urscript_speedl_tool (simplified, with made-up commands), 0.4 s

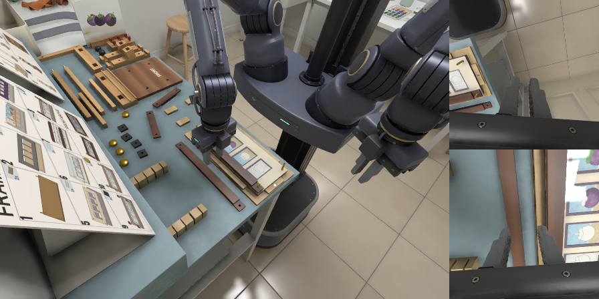R 7 561 444, 0 100 0, 75 0 67, 36. L 315 419 303, -1 100 -1, 37 0 -93, 13. Base. Camera 634, 5 77 64, 100 -7 0

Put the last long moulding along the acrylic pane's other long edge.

right: speedl(in_tool([-0.001, -0.037, 0.062, 0.00, 0.00, 0.00]), a=5)
right: rq_move(172)
left: speedl(in_tool([0.000, 0.000, 0.000, 0.00, 0.00, 0.00]), a=5)
left: rq_move(226)
set_base([0.000, 0.000, 0.000])
